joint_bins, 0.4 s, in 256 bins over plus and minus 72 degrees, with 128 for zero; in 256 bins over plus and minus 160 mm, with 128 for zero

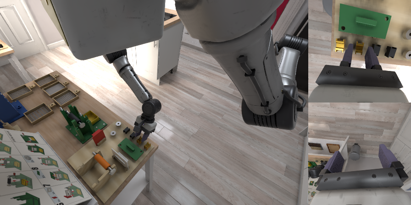R joints 34 20 -29 77 -145 96 -9, 575 -235 314, 3 7 -100, 52 -85 -4, 94. L joints 12 10 -88 71 46 -61 -97, 84 -24 41, -45 -13 -88, -29 96 0, 34. Torso joints 690. Base. Camera -111 -393 721, 41 56 -72, 82 -57 3

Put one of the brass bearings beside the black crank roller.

128 128 128 128 128 128 128 255 127 126 128 123 128 131 126 92 128 128 128 128
